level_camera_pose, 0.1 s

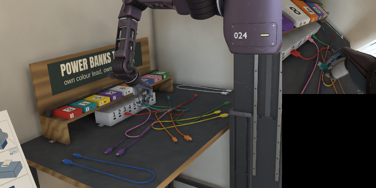R -28 388 1167, 0 100 0, 69 0 72, 11, tips 13 27 104, 21 49 106, 6 50 105, -9 36 47, -18 35 43. Base. Camera 1322, -2 29 96, 100 9 0
R493597542500600500569500572011t500500500i500500500m500500500r500500500l500500500 B500500500

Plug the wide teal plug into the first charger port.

R488603533500600500563501578000t503521492i497489496m499490496r500499501
